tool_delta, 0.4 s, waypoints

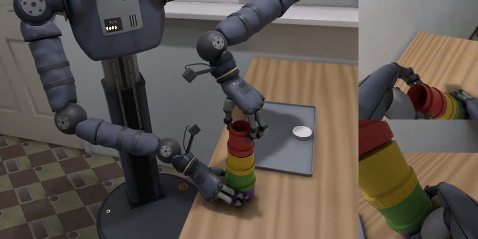R 104 769 721, 83 53 15, 19 -1 -98, 74, tips 15 1 125, 23 90 126, 6 91 125, -10 43 56, -22 42 51. L 111 569 720, 0 100 0, -71 0 70, 52, tips 16 -9 124, 23 -76 125, 5 -76 125, -10 -43 56, -22 -42 51. Base. Camera 792, -5 59 81, 100 8 0

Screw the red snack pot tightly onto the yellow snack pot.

R500500501500500500485t500531498i499485500m500485499r500500500l501499501 L502501502500500590485t500467494i499515497m501516496r500500500l501501501 B500500500
